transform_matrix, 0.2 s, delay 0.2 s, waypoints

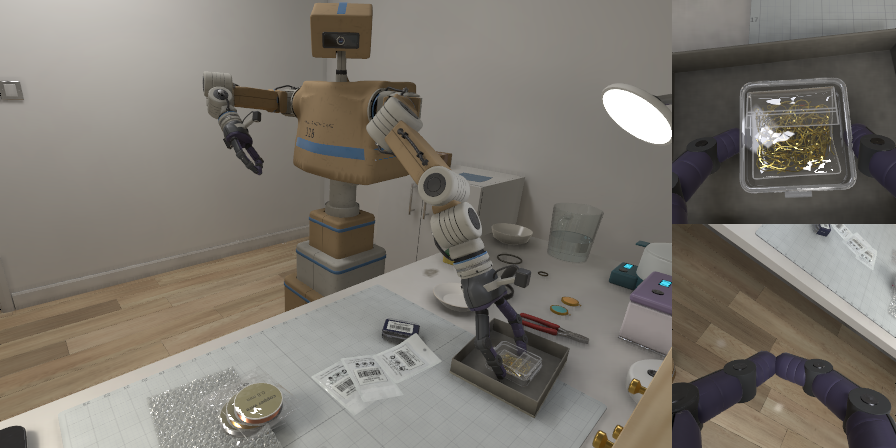R 419 128 234, -4 74 -67, 85 38 38, 0, tips 0 -12 143, 0 1 143. L 318 802 22, -4 56 -83, 100 6 -1, 62, tips 0 47 146, 0 -32 147. Camera 891 1013 428, -61 -72 -32, -77 64 3
right matrix: -0.533 0.846 -0.035 0.419 0.552 0.379 0.743 0.128 0.641 0.376 -0.669 0.234; gripper: 0.000; thumb: 0.000 -0.012 0.143; index: 0.000 0.001 0.143
left matrix: -0.039 0.998 -0.040 0.318 0.828 0.055 0.558 0.802 0.559 -0.011 -0.829 0.022; gripper: 0.062; thumb: 0.000 0.047 0.146; index: 0.000 -0.032 0.147

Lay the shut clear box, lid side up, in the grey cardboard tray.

right matrix: -0.532 0.846 -0.036 0.419 0.552 0.379 0.743 0.128 0.642 0.376 -0.668 0.234; gripper: 0.006; thumb: 0.000 -0.016 0.145; index: 0.000 0.006 0.145
left matrix: -0.039 0.999 -0.034 0.318 0.830 0.051 0.556 0.803 0.557 -0.006 -0.831 0.022; gripper: 0.063; thumb: 0.000 0.049 0.146; index: 0.000 -0.034 0.147
